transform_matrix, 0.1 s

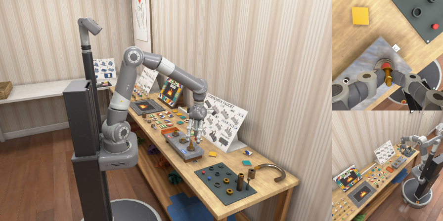R 521 41 178, -3 -6 -100, -49 -87 6, 5, tips 0 -15 174, 30 107 171, 0 13 177, -30 99 175. Base. Camera 159 -1099 822, 14 91 -39, 99 -16 -1
matrix: 0.870 -0.493 -0.028 0.521 -0.494 -0.868 -0.058 0.041 0.005 0.064 -0.998 0.178; gripper: 0.005; thumb: 0.000 -0.015 0.174; index: 0.030 0.107 0.171; middle: 0.000 0.013 0.177; ring: -0.030 0.099 0.175
base: 0.000 0.000 0.000

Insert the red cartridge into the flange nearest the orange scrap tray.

matrix: 0.873 -0.486 -0.031 0.501 -0.487 -0.872 -0.052 0.089 -0.002 0.061 -0.998 0.183; gripper: 0.000; thumb: 0.000 0.017 0.155; index: 0.030 0.103 0.173; middle: 0.000 -0.035 0.143; ring: -0.030 0.095 0.176
